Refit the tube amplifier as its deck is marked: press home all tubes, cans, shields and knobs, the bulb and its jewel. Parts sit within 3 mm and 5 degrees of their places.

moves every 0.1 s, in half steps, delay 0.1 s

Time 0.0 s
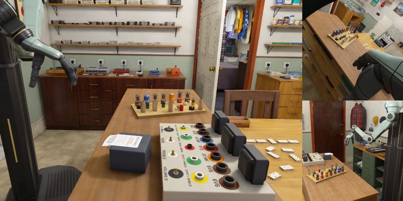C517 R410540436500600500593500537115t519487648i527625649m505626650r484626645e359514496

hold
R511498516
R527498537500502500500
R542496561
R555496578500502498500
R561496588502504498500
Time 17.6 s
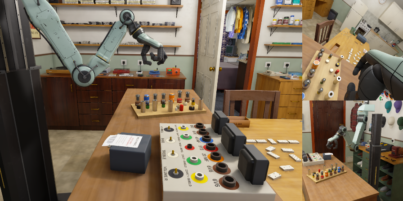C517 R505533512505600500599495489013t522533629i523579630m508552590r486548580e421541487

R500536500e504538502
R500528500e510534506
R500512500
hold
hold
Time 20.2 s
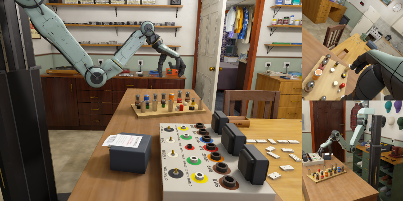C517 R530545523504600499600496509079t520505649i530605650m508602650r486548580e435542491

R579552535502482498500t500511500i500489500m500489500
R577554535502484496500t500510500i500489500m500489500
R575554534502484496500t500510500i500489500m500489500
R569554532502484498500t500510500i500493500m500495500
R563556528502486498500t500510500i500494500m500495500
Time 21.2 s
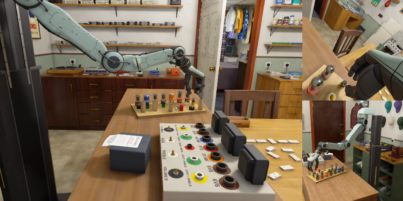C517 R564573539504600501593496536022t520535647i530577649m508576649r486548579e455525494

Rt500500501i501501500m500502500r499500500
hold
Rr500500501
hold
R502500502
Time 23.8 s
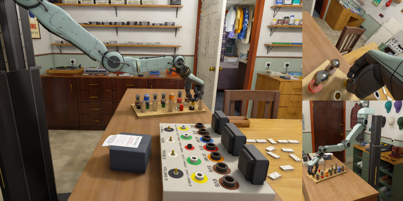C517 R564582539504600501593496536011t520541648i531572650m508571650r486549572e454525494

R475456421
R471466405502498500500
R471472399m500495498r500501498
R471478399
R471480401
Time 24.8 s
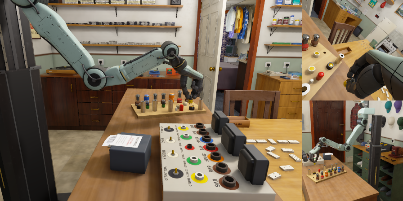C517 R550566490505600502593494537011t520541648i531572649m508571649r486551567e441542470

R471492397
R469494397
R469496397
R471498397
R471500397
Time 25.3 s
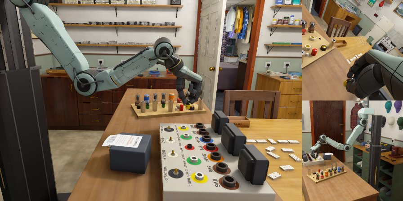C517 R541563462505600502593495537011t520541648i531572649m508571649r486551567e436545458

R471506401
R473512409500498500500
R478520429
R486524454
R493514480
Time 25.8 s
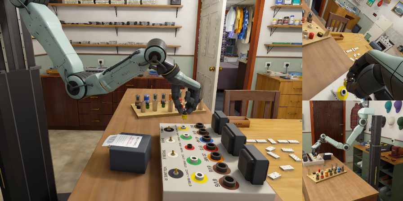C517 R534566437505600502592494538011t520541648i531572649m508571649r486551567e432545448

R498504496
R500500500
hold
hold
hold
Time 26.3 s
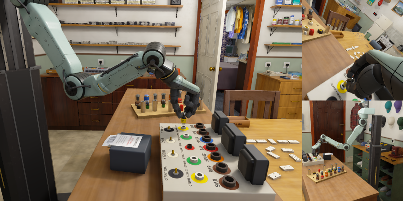C517 R533568434505600502592495538011t520541648i531572649m508571649r486551567e431545447

R502504502
R500508502
R500514500
R500516498
R500512500
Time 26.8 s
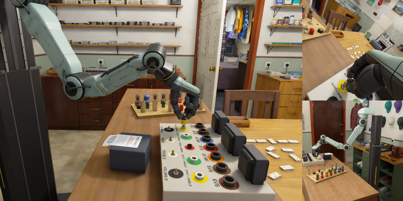C517 R533570434505600502592495538011t520541648i531572649m508571649r486551567e430546447

R502508500
R502504502
hold
hold
hold
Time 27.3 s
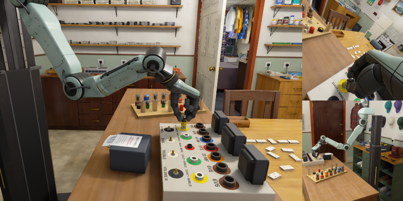C517 R533571434505600502592495538011t520541648i531572649m508571649r486551567e430546448

R500508500t501519493i498490497m499491496r500500501
R500514500t502527490i497487496m499488495
R500522500i497487495m499488494
R502528500t503526490i498487495
R502528500r500501499
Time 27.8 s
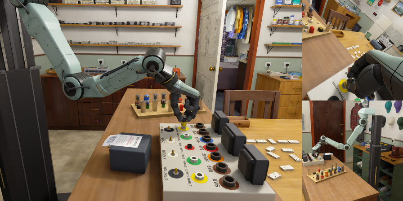C517 R533572434506600502592494538009t519543648i530571649m507570649r486551568e430546448

Rt503527489m500488495
R504518500
R502510502
R502506502
R502504502
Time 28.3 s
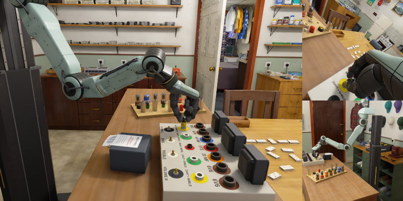C517 R533572434506600502592494538008t520543647i532570649m507570649r486552567e430546448

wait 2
R502502500t501514496i498494498m500494498
R502500500t501500500i500499500m500499500
R504498502t500499500i500501500m500501500
R502494500
R500474498t500501500i500501500m500501500
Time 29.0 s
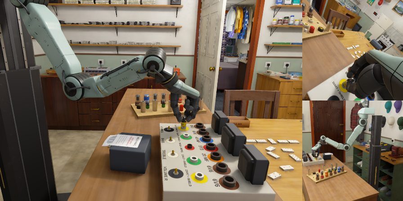C517 R533572434505600502592495538012t520540648i532571650m507570649r486552567e430546448

R500454504t500501500i500501500m500501500
R497446532500502500500t500496500i500505500m500505500r500500501
R494452562500504502500t500491500i500509500m500509500r500498505
R493466584500504502500t500490500i499509500m501510500r500499506
R493480594500504500500r500499506
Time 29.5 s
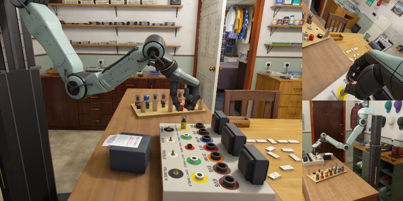C517 R533561441505600502593495537022t520536648i532577649m507576649r486552569e432545450

R493490598500504500500r500499506
R491496598500504500500m500501501r500498505
R491500598r500498504
R493504598502504500500
R493508596
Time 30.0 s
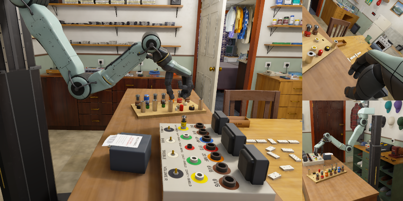C517 R531558468505600501594495533034t519530648i531583649m508583650r486549578e429549462

R493510596500504500500r500500501
R491514598500504500500
R491516598500504500500
R491522592
R493528584502502500500
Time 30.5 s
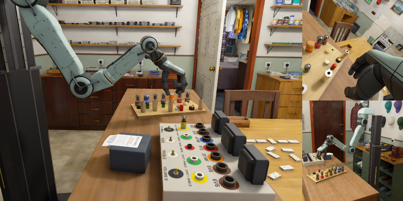C517 R529561495505600501596495529034t519529648i531583649m508583650r486548580e426551473

R496532562502504500500
R497532538
R496522514
R498506502
R500498500
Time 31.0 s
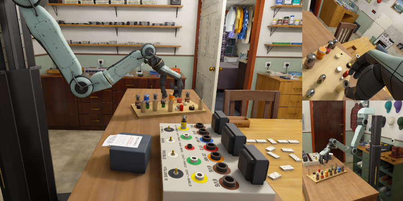C517 R527569509505600501596495527034t519529648i531583649m508583650r486548580e422552478

hold
hold
hold
hold
R502498496
hold
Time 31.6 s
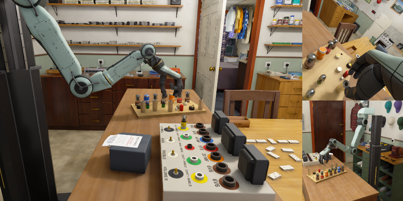C517 R527569509505600501596495527034t519529648i531583649m508583650r486548580e422552478

R500500498
hold
hold
R500522502t500502501i500498501m500496500
R500544502t500504501i500496501m500495500
R500546502t500504500i500496500m500495500
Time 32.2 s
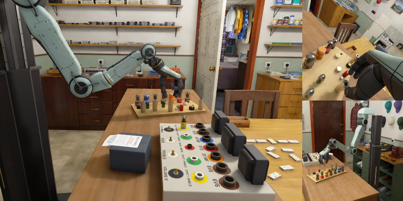C517 R527570509505600501596495527033t519530648i531582650m508582650r486548580e422552478

R500534500t500506500i500493500m500494500
R498522500t500505500i500494500m500495500
R498510500t500504500i500494500m500494500
Rt500501499i500498499m500499499
Rt500507498i499497499m500498499r500500499
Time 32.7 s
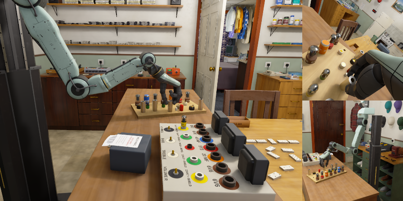C517 R527579509505600501596495527020t520535649i531575651m508574650r486548580e419553477

Rt501513496i499495498m500496497r500500496
Rt501515496i499493498m500494498
Rr500500496
Rm500494498r500500497
Rr500500497
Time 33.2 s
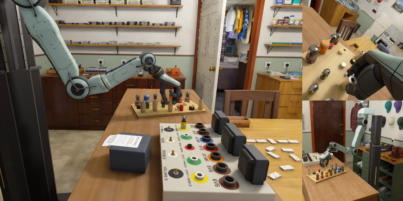C517 R527579509505600501596495527018t520537648i531574650m508574650r486548576e418553477

Rr500501497
hold
Rr500501497
hold
Rr500501497
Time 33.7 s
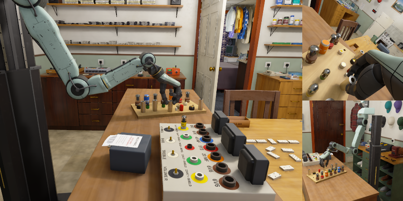C517 R527579509505600501596495527018t520537648i531574650m508574650r486549571e418553477

hold
hold
R502478488t502513497r500501499
R503454472
R504442446
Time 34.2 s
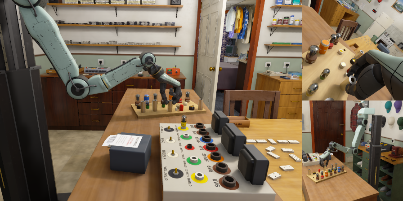C517 R527577508505600501596495527018t520537648i531574650m508574650r486551568e419553477

R505444420
R507448406500498500500
R509454400
R509458400
R509462400
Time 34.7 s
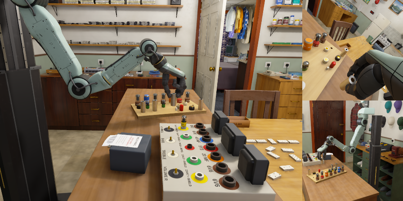C517 R529562487506600502596494528018t520537649i531574650m508574650r486551568e425551470

R509466398498498502500
R508470394
R508472392
R508476394500500500500
R509484396
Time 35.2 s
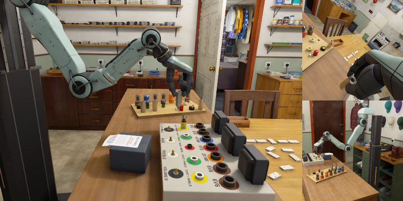C517 R531553458505600501596495529018t520537649i531574650m508574650r486551568e432547458

R509492402
R505506424498498500500
R504518450
R501514476
R500504494
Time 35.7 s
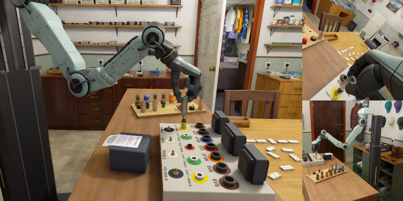C517 R533553435505600502595495530018t520537649i531574650m508574650r486551568e435543447

hold
hold
R500504500
R500512500
R500532502
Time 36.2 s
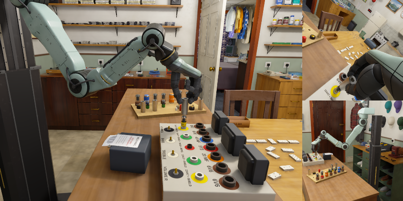C517 R533554434505600501595495530018t520537649i531574650m508574650r486551568e435543446

R500550502
R498554500
R500546500
R500534502
R500522502
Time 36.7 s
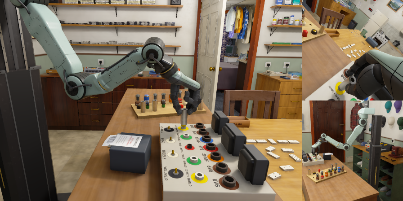C517 R533566434505600501595495530018t520537649i531574650m508574650r486551568e431546448

R500514500
R500510500
hold
hold
R500502500t501510497i499494498m500495498
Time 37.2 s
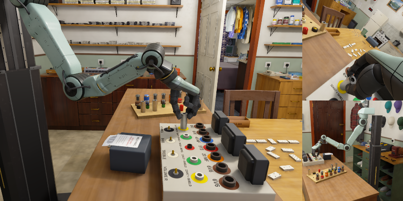C517 R533569434505600501595495530018t520537649i531574650m508574650r486551568e430547449

R500500500t500503499i500498499m500498499
Rt500499500i500501500m500501500
R500498500
Ri500501500m500501500
R500496500t500499500i500501500m500501500
R500488500t500497500i500503500m500503500
R500478500t500495500i500505500m500505500
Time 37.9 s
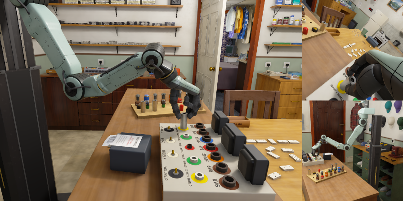C517 R533569434505600501595495530022t520535649i532576650m508576650r486551568e430547449

R500472500502500500500t500497500r500499501
R500472500t500499500i499502500r500498506
R500482500t500501500r500497508
Rr500498508
Rr500500506
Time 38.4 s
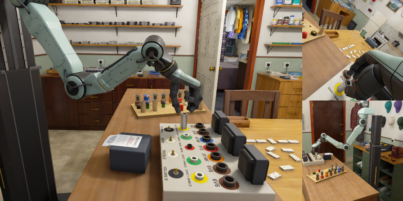C517 R533562434505600502595494530030t520532649i531581650m508580650r486549573e432545448

Rr500500504
Rt500502500i500498500m500498500
Rt500505500i500495500m500495500
Ri500495500m500495500
Rt500505500i500494500m500495500
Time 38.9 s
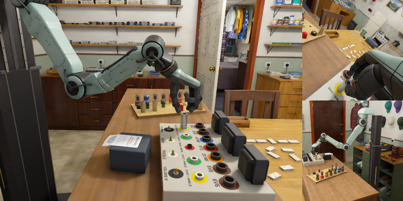C517 R533562434505600502595495530025t520534649i531579650m508578650r487548579e432545448

Rt500504500i500494500m500495500
Rt500504500i500494500m500495500
Rt499504500i500494500m500495500
Rt499504500i500494500m500495500
Rt500505500i500494500m500494500
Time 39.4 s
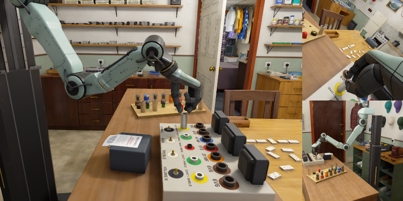C517 R533562434505600502595495530010t520541649i531569650m508570650r487548579e432545448

Rt500505500i500494500m500494500
Rt500505500m500495500
R500506500t500505500
R500512500t500503499i499498499m500498499
R498520500t500506498i499497498m500497498r500501498
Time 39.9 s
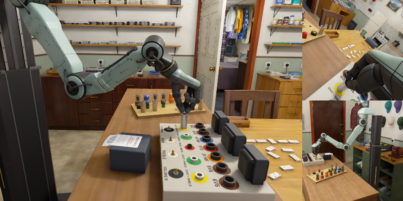C517 R533563434505600502595495530000t519548649i531562651m508562650r487548579e432545448

R498528500t501507498i499494498m499495498r500500497
R498538500r500500496
R496546498r500500497
R496546500t501509497i499495499r500500497
R498544500t501510496m500497498r500500497
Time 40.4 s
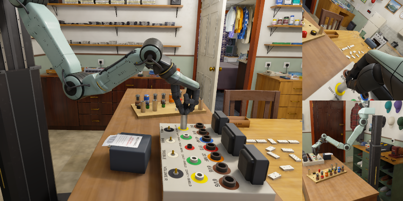C517 R533564434508600502595492530000t519548649i531559650m508560649r486549575e430546448

R500526500
R500508500t501511496i499495498m500496498r500501497
R500504500r500501497
Rr500501497
R498504502r500501497
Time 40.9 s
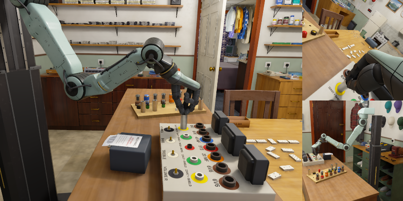C517 R534564434506600502595494530000t519547649i531558650m508559649r486549571e431546448

Rr500501498
Rr500501499
R500496502t501505498i499501500m500502500r500500502
R500488502t501496500i500510501m500510501r500499506
R502480500t500489501i500516501m500515501r500499506
